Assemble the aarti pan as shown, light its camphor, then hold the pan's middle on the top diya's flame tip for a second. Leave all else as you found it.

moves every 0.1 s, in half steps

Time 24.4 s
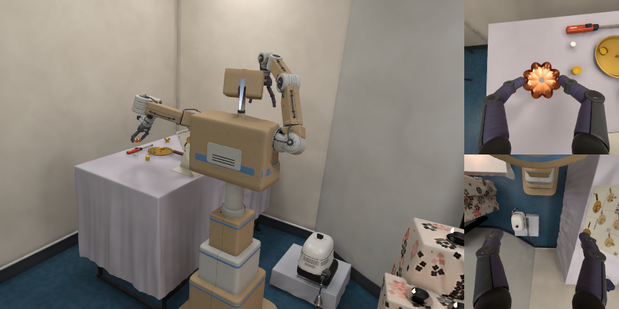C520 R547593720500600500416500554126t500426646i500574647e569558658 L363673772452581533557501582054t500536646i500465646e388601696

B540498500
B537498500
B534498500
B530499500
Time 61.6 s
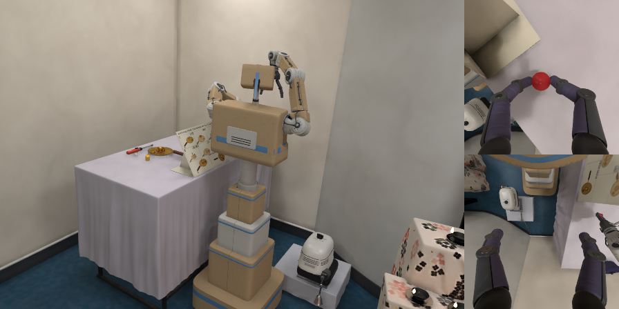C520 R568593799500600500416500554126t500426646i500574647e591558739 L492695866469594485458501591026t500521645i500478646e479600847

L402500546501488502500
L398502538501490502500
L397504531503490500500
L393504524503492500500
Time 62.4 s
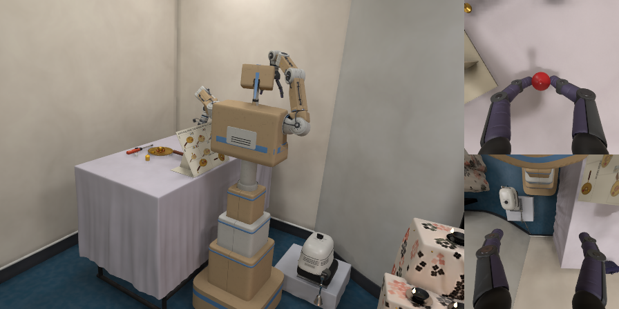C520 R568593799500600500416500554126t500426646i500574647e591557739 L444699879472594481446501584026t500521645i500478646e457608845

L391504494
L392504488
L391502481501502502500
L391502475501506502500
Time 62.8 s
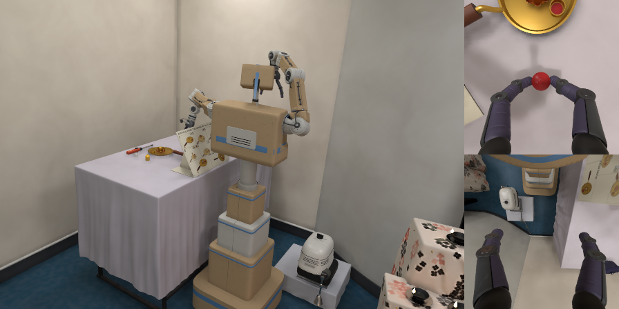C520 R568593799500600500416500554126t500426646i500574647e591557739 L421700877472594482447501585026t500521645i500478646e447612841

L394502473501508502500
L393502466500508503500
L398500462501508502500e465532478
L401500456501510502500e462532472
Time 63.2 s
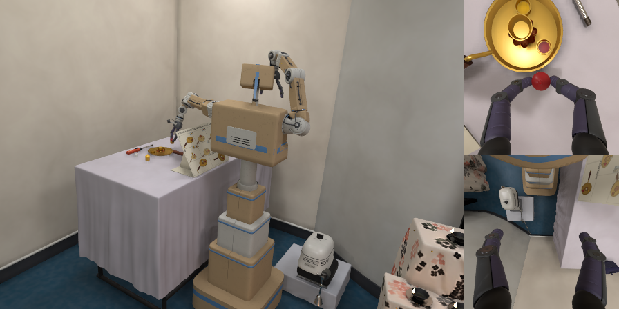C520 R568593799500600500416500554126t500426646i500574647e592557739 L401701872471594483451500587026t500521645i500478646e438617836

L408500452501510502500
L432502464501508502500
L458504476500506503500
L481510487
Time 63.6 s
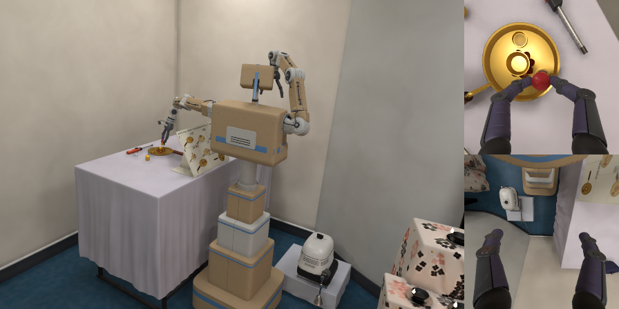C520 R568593798500600500416500554126t500426646i500574647e592557739 L385703865469594485456500590026t500521645i500478646e433621831

L496514493
L503516495
L505514493e505518503
L502508493
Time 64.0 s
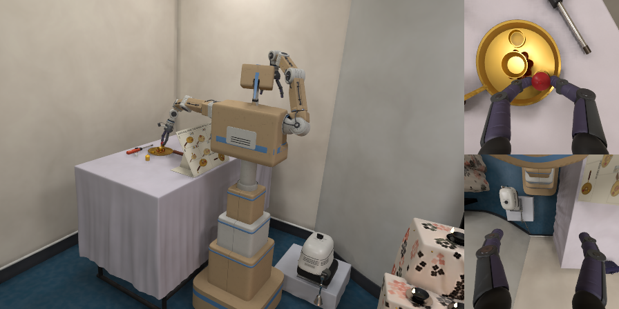C520 R568593799500600500416500554126t500426646i500574647e592557739 L384707864469594485457500590026t500521645i500478646e433623832

L502502493
L505498496502500499500
hold
hold
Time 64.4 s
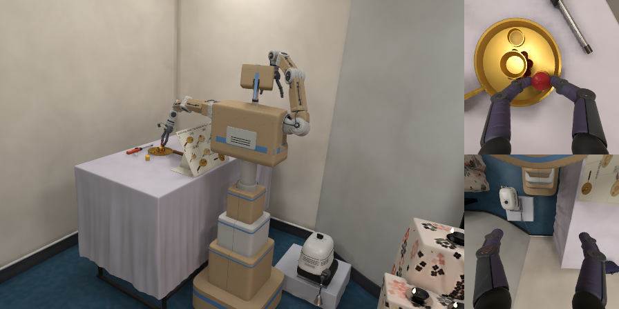C520 R568593799500600500416500554126t500426646i500574647e592558739 L384708865469594485457500590026t500521645i500478646e433624832

hold
hold
hold
L505494490
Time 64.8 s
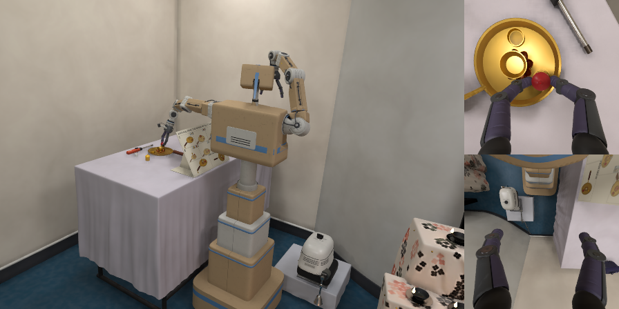C520 R568593799500600500416500554126t500426646i500574647e592558739 L384708865469594485457500590026t500521645i500478646e433624832

hold
hold
hold
hold
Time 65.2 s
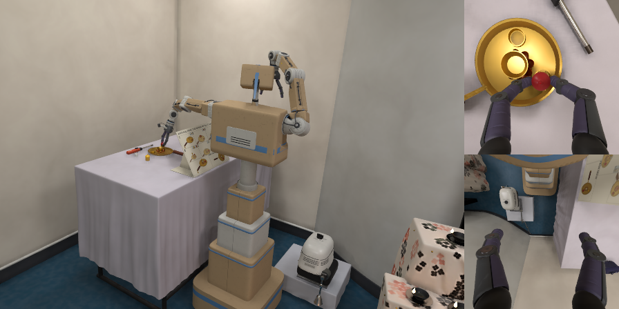C520 R568593799500600500416500554126t500426646i500574647e592558739 L384708864469594485457500590026t500521645i500478646e432624831

L503498495
L503502495
L503504495
L503504495
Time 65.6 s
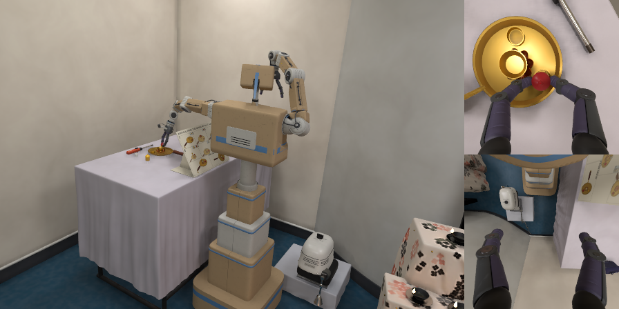C520 R568593799500600500416500554126t500426646i500574647e592558739 L384709864469594485457500590026t500521645i500478646e433624832

L502504493
L502504493
L503506495
L503506495
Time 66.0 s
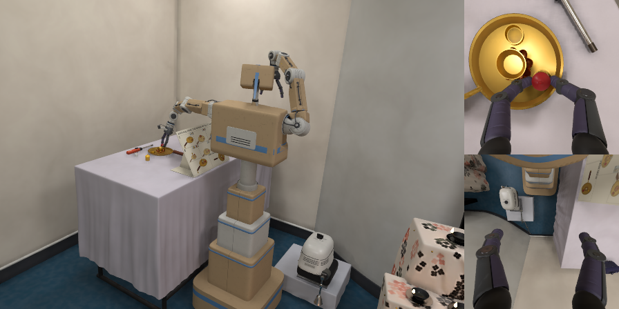C520 R568593799500600500416500554126t500426646i500574647e592558739 L384711864469594485457500590026t500521645i500478646e433625832

hold
L503498495
hold
hold
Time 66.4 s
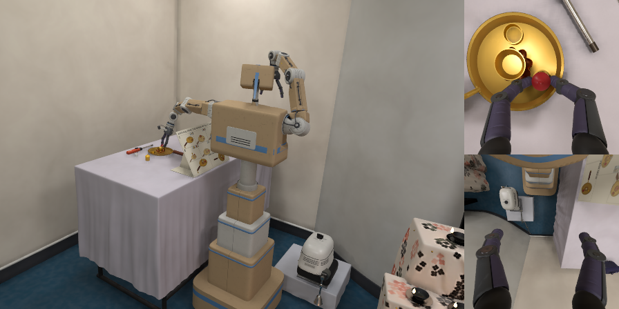C520 R568593799500600500416500554126t500426646i500574647e592558739 L384712864469594485457500590026t500521645i500478646e434626832

Lt500492498i500512496
Lt500497499i500504499
Lt500501500i500499500
Lt500503500i500497500
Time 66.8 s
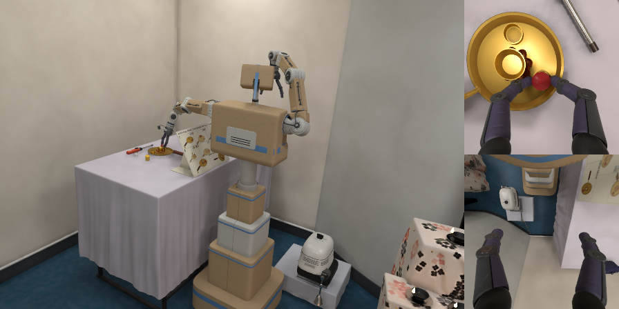C520 R568593799500600500416500554126t500426646i500574647e592558739 L384712864469594485457500590028t500522646i500477646e434626832

Lt500503500i500496500
hold
Lt500502500
Lt500502500
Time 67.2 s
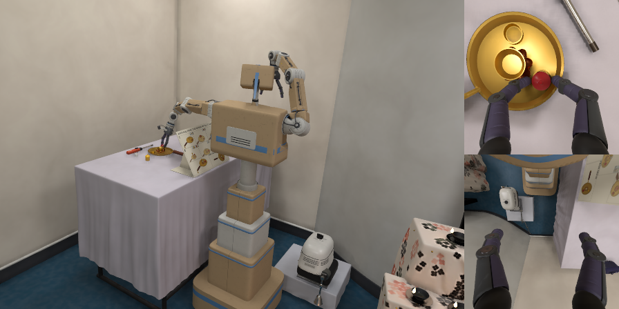C520 R568593799500600500416500554126t500426646i500574647e592558739 L384712864469594485457500590035t500525646i500474646e434626832

hold
hold
L502492493
L502480493
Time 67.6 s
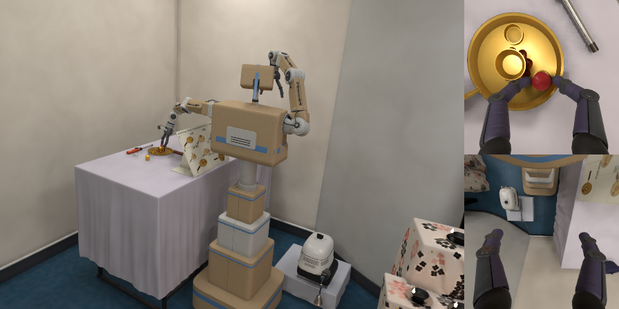C520 R568593799500600500416500554126t500426646i500574647e592558739 L384712864469594485457500590036t500527646i500474646e434626832

L503466492
L502450487500506500500
L501444480498512501500t500504500i500496500
L500458476498514501500
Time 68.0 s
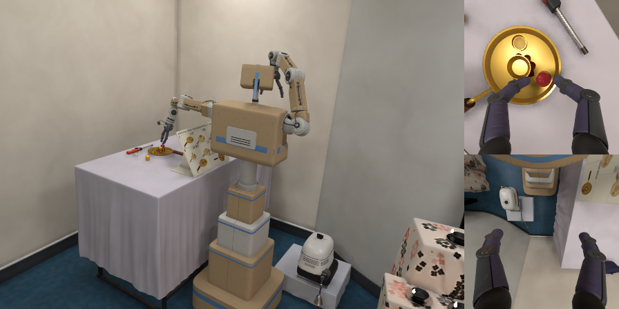C520 R568593799500600500416500554126t500426646i500574647e592558739 L384702863468594487462500592040t500529646i500472647e428621827

L499480474498512501500i500497500
L502498475500512500500
L500498479500512500500e477504470
Re495500504 L497488481501514502500e483490475
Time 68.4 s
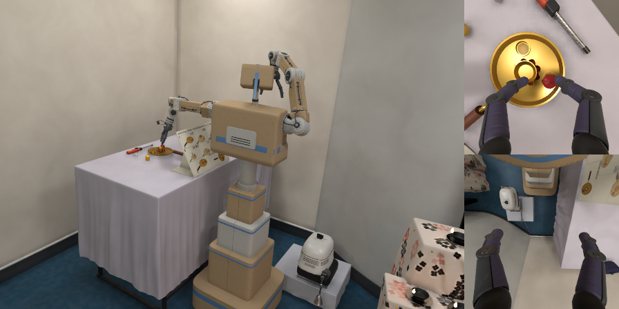C520 R568593799500600500416500554126t500426646i500574647e592557739 L383701859467594490470500595044t500530646i500470647e422622819

L494484481500514503500
L496486480500514503500
L497488481500514500500
L497492479500516500500
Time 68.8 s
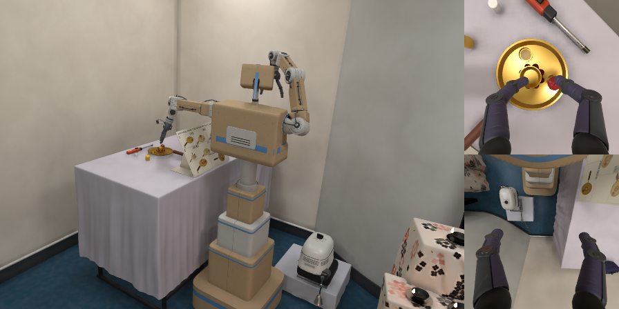C520 R568593799500600500416500554126t500426646i500574647e592557739 L382699856465593493480500598044t500530646i500470647e418620813

Re495506507 L490490458500532500500e470476438
L483488432500552503500e462450401
L478486416500560503500e467440383
L476488415501556502500e479458381
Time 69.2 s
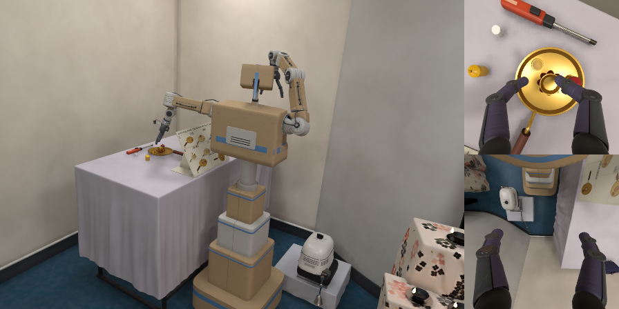C520 R568593798500600500416500554126t500426646i500574647e591557739 L378698843463593505515501599044t500531646i500470647e411612794

L467498410501546502500
L461506407503532503500
L467504401502522506500
L479498396504516507500e513492390
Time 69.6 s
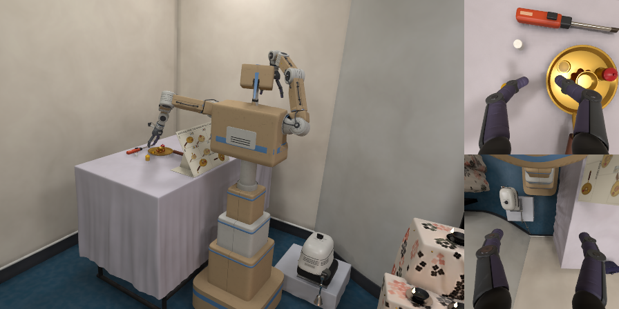C520 R568593799500600500416500554126t500426646i500574647e591558739 L372699827462591514536500593044t500531646i500470647e410607771

L489494396505514509500e523482392
L494492405505512509500e530438443
L496492422504510507500e529410494
L500494445504508505500e520430517
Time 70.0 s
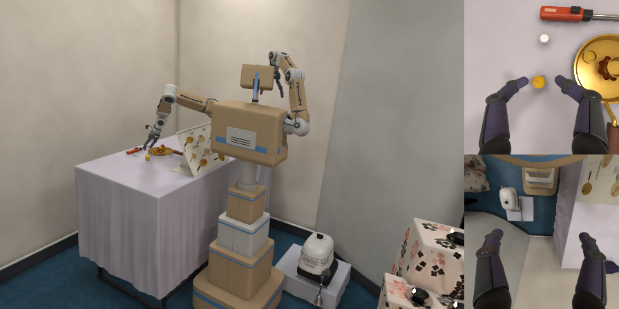C520 R568593798500600500416500554126t500426646i500574647e591558739 L369698806457588521545501590044t500531646i500470647e415595758

L501500470503504503500e509468516
L501506489e499492514
L500508497e496500517
L500504497e496500517
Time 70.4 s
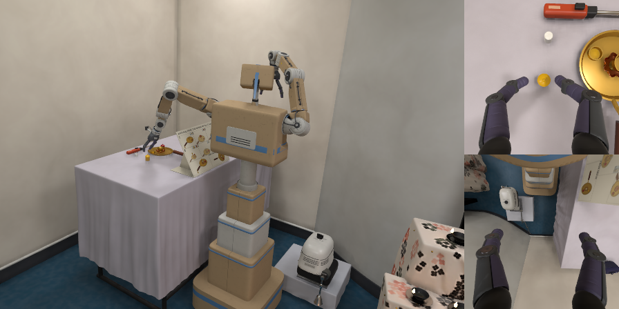C520 R568593798500600500416500554126t500426646i500574647e591558739 L369699804457587522545500589044t500531646i500470647e416591761

Le498498515
L502498499e497496518
Le498498515
hold
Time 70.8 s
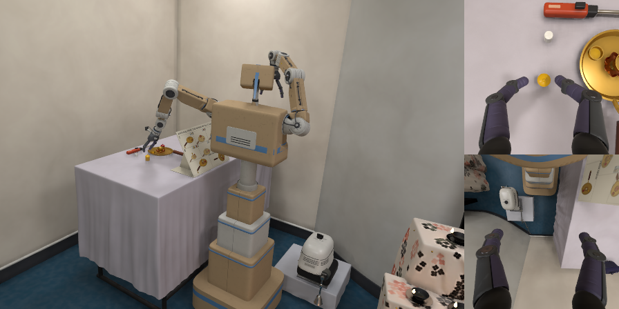C520 R568593798500600500416500554126t500426646i500574647e591558739 L369700804457587522545500589044t500531646i500470647e416590764

hold
hold
hold
L502498499
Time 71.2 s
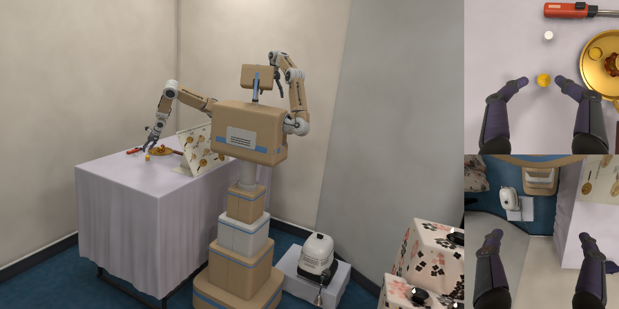C520 R568593798500600500416500554126t500426646i500574647e591558739 L369700804457587522545500589044t500531646i500470647e416590764

L501498502
hold
hold
L502500499
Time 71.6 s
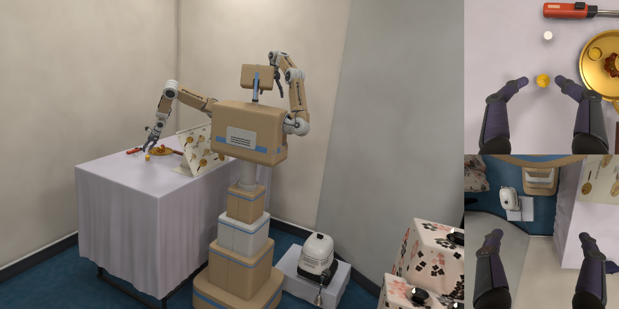C520 R568593798500600500416500554126t500426646i500574647e591558739 L369700804457587522545500589044t500531646i500470647e416590764

L503510500e493508517
L503522503e489514530
L503530503e487522527
L503532500e486528515
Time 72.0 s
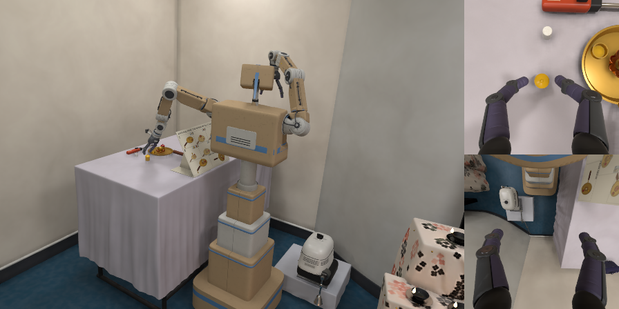C520 R568593799500600500416500554126t500426646i500574647e591558739 L369705805457588522545500589044t500531646i500470647e414592768

L504530499e488528508
L502528499e490528506
L502524499e491526508
L502520499
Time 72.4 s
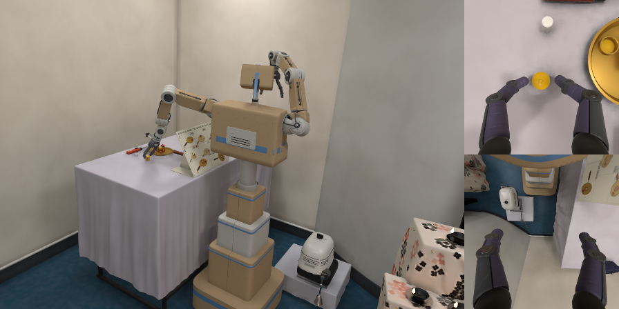C520 R568593798500600500416500554126t500426646i500574647e591558739 L369712805457587522545500589044t500531646i500470647e412598769

L502510499
hold
hold
Lt500494500i500506500
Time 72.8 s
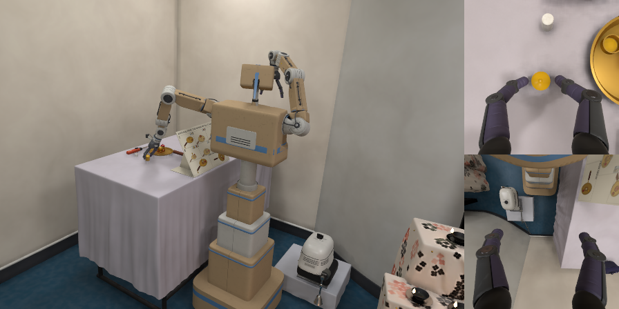C520 R568593798500600500416500554126t500426646i500574647e591558739 L369713805457587522545500589044t500531646i500470647e411599770

Lt500488500i500512500
Lt500488500i500512500
Lt500499500i500503500
Lt500497498i500507497
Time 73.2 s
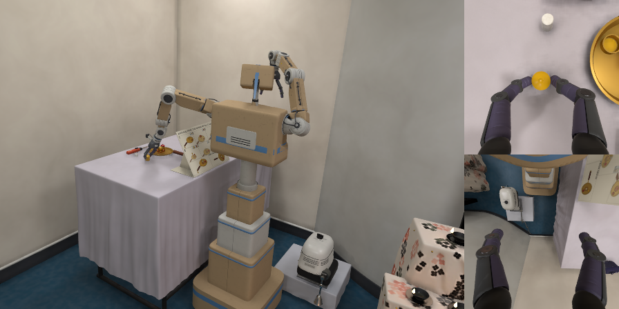C520 R568593798500600500416500554126t500426646i500574647e591558739 L369713805457587522545500589028t500522646i500477647e411599770

Lt500493497i500513495
Lt500490496i500514494
Li500513496
Lt500489497i500514496
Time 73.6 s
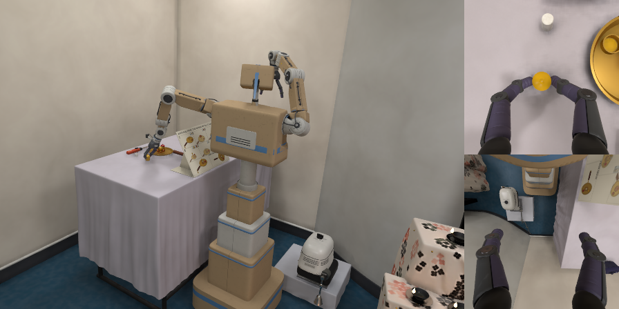C520 R568593798500600500416500554126t500426646i500574647e591558739 L369713805457587522545500589026t500522645i500479646e411599770

Lt500489497
hold
L500494497
L500484497
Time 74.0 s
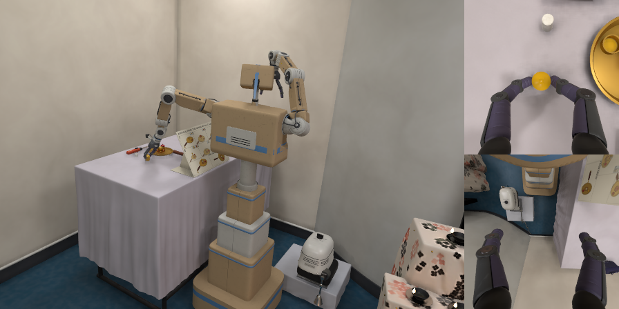C520 R568593798500600500416500554126t500426646i500574647e591558739 L369712805457587522545500589025t500521646i500479646e411599770

L503468497
L503450497
L502434499e520448504
L500434506500498500500e521446524
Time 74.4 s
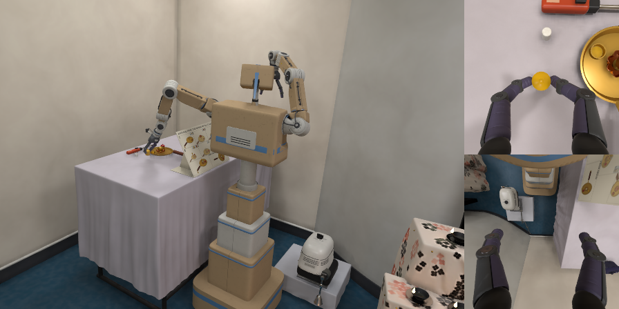C520 R568593798500600500416500554126t500426646i500574647e591558739 L369702805457587522545500589025t500521646i500479646e415591769

L496446520500492500500e519454547
L492470549502478499500e509480577
L489496579502464499500
L493510596500458500500
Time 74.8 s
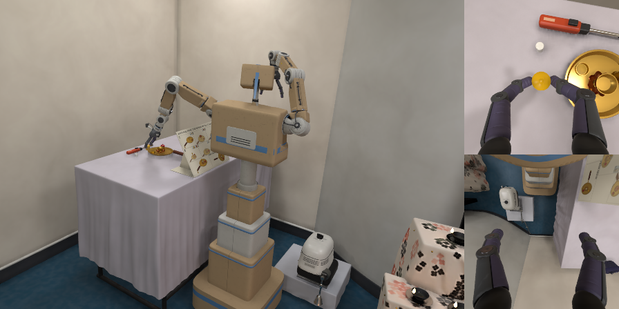C520 R568593798500600500416500554126t500426646i500574647e591558739 L367698818454588514528500596025t500521646i500479646e417586783

L500514601500456503500
L509512598500458503500
L516512598500458503500
L517512578501466502500
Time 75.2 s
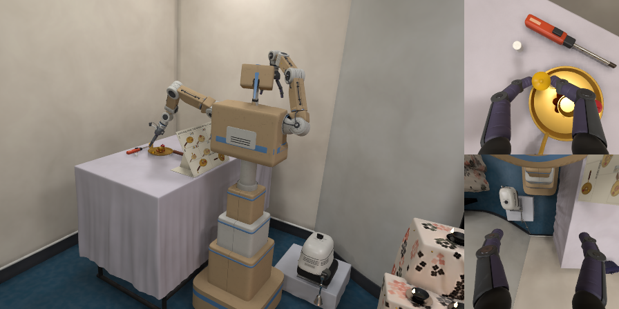C520 R568593799500600500416500554126t500426646i500574647e591557739 L369701838452587499498500600025t500521646i500479646e417596802

L516514552500476500500
L508514525500486500500
L504516505
L500516497
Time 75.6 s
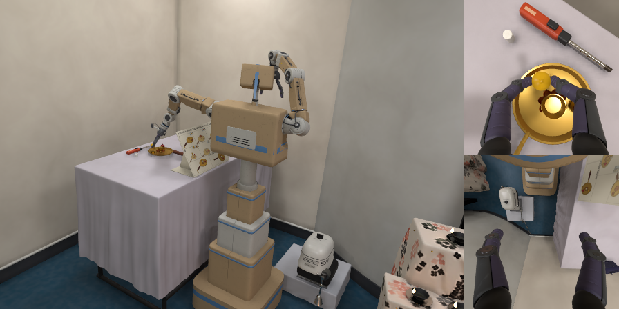C520 R568593799500600500416500554126t500426646i500574647e591557739 L371705843452588495489500599025t500521646i500479646e418604810

L502514496
L502510496
L502504499
L500500497
